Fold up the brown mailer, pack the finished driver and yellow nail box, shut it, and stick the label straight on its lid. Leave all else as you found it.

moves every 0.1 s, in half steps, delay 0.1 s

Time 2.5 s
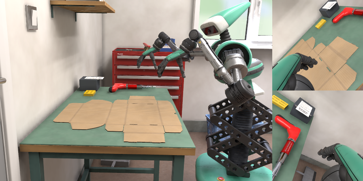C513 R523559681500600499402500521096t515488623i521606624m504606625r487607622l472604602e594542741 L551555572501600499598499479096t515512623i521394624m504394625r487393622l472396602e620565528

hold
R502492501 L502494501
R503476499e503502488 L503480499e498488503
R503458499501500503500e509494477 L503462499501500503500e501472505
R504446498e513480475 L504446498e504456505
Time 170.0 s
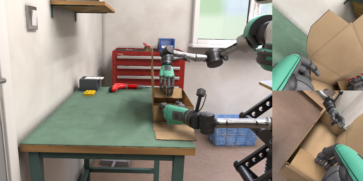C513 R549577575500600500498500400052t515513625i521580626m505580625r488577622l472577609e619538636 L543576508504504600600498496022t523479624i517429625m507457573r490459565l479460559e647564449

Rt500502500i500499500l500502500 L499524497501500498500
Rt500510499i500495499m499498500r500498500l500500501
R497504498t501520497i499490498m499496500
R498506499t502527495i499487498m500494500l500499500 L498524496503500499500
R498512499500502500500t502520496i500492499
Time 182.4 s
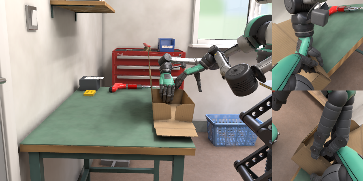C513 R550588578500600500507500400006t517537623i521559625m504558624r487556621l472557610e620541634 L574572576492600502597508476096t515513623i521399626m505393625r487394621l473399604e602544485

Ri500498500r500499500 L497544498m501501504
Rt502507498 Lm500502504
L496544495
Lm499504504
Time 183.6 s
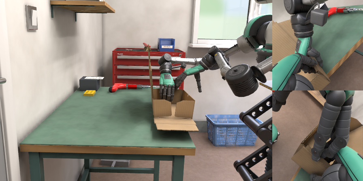C513 R549588577500600500507500400006t517537623i521559626m504558624r487555622l472557610e620541634 L574572576492600503597508476096t515513623i521394624m501392625r487394621l473399604e602544485

L497516493
Ri500497499 L498512492m500511503
Rr500498499 L499510490m501511503
L499506490r501499500
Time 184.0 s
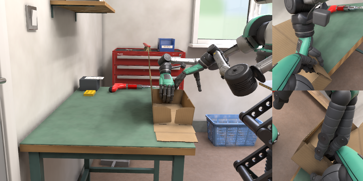C513 R549588577500600500507500400006t517538623i521559626m504558624r488556622l473556610e620541634 L573571575495600501597505475096t515513623i521394624m502393626r487394621l472399604e601543485

L501502491m500511502
L503496490
L505488491m500506500
L507478492m501494498r499500500
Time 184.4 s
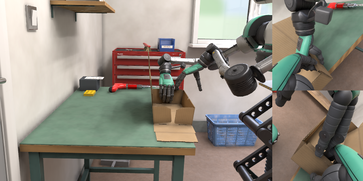C513 R549588577500600500507500400006t518538623i521559625m504558624r487555622l473556610e620541634 L574571574499600500597501475096t515513623i521394624m503403628r488393621l472398604e601543484

Rm500500501r500499500 L509474494m501491498
L509478494
Rm500499500 Lm500496499
hold
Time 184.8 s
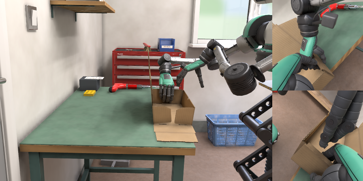C513 R549588578500600500507500400006t518538623i521559625m504559625r487556622l473556610e620541634 L575566572500600500597500476096t515513623i521394624m504395626r487393622l472398604e601542484

L500500500
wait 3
L500500500
hold
L502500501
hold
Rm499500500 L500500500
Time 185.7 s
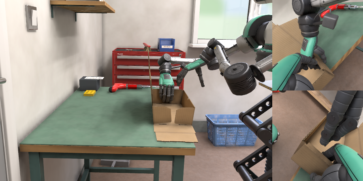C513 R549588578500600500507500400006t518538623i521559625m504558625r487556622l473556610e620541634 L576566573500600500597500476096t515513623i521394624m504393625r487393622l472398604e601542484

Rt501505499m500501500 L497498493500502500500
R498504499t500502500i500499500m501500500r500499500 L489488461500514500500e495490450
R499502497t500499500i500501500m501500500r500501500l500501500 L477478425500528500500e498484407
R499502495t500499500i500501500m500501500r500502500l500502500 L468478410500536500500e508482390
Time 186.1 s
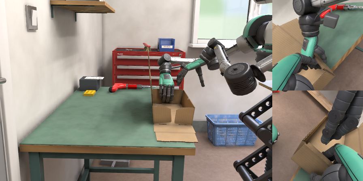C513 R549588578500600500507500400006t518538624i521560626m505559625r487556622l473556610e620541634 L574564568500600500595500469096t515513623i521394624m504393625r487393622l472398604e600541475

R499500495t500498500i500502500m500502500r500503500l500503500 L464484413499538497500e518480394
R498500496t500498500i500503500m500503500r500503500l500503500 L462490421499538497500
R499500497t499495500i500506500m500506500r500507500l500507500 L459494424500536500500
R498498496t498491500i500508499m499507500r500509499l500507500 L458498426500536500500
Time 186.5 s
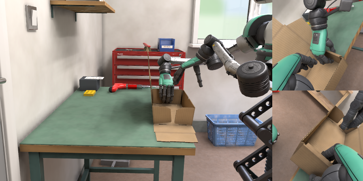C513 R549588576500600500507500400013t518534624i521563626m505561625r487559622l473560610e619541633 L567561550500600500583499445096t515513623i521394624m504393625r487393622l472398604e605537455

R498498496t497491500i500507499r500509500l500508500 L457498425500536500500
Rt498495500i500505499l500507500 L457496425498536499500
Ri500501500 L459496424498536499500
Ri500498501m500501501 L467496419500536500500
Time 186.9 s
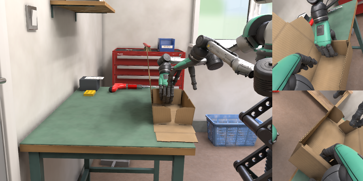C513 R549588576500600500507500400029t515525624i521571625m504568625r487569622l473569610e619541633 L558561535500600499566499425096t515513623i521394624m504393625r487393622l472398604e610532442

L475498410500536500500
L483498401500536500500
Ri500498500m500499500 L488498397500536500500
L489498395498536499500
